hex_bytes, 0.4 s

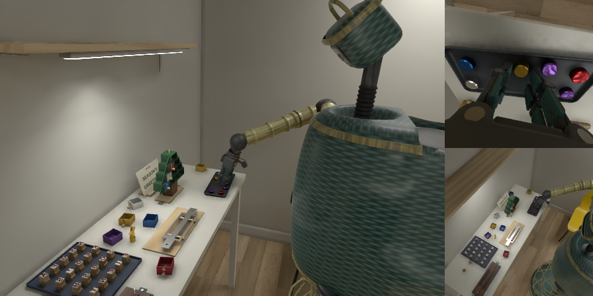R 31 685 1409, -28 95 14, -43 1 -90, 34. Base. Camera 722, 1 34 94, 100 -3 0

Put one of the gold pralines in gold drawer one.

7FD801819800800800CA8800800800
